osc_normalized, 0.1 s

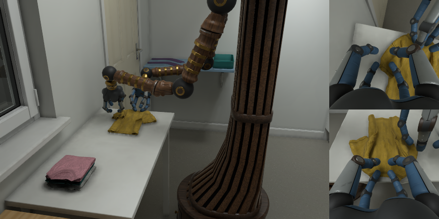R 566 -54 833, 1 82 -58, 70 -42 -58, 38, tips 0 -29 179, 29 0 178, 0 29 179, -29 0 179. L 688 28 861, 12 -46 -88, -57 -76 32, 52, tips 0 35 179, 36 0 179, 0 -36 179, -35 0 179. Base. Camera 82 1592 1521, 17 -91 -38, -98 -18 -1

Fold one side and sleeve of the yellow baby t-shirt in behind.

[0.000, 0.000, 0.000, 0.000, 0.000, 0.000, 0.57, 0.000, 0.000, 0.000, 0.000, 0.000, 0.000, 0.000, 0.000, 0.000, 0.000, 0.000, 0.000, 0.003, -0.007, 0.000, -0.006, 0.008, 0.009, 0.47, 0.000, 0.000, 0.000, 0.000, 0.000, 0.000, 0.000, 0.000, 0.000, 0.000, 0.000, 0.000, 0.000, 0.000, 0.000]
